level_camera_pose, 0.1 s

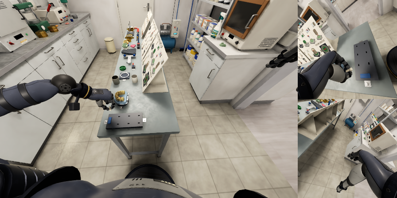R 411 181 248, 0 100 0, 10 0 99, 96, tips 15 -12 123, 21 106 124, 4 106 125, -13 107 122, -28 104 102. L -210 439 307, 0 100 0, -90 0 -44, 1, tips 15 -35 124, 16 -57 125, 7 -45 65, -10 -42 58, -22 -41 52. Base. Head 6 50. Camera 530, 0 77 64, 100 0 0
R603545312500600500510500599096t500500500i500500500m500500500r500500500l500500500 L448610327500600500410500456001t500500500i500500500m500500500r500500500l500500500 B500500500 E500500

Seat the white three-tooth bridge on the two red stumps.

L450607335500600500431500428000t501494498i501506498 E499499
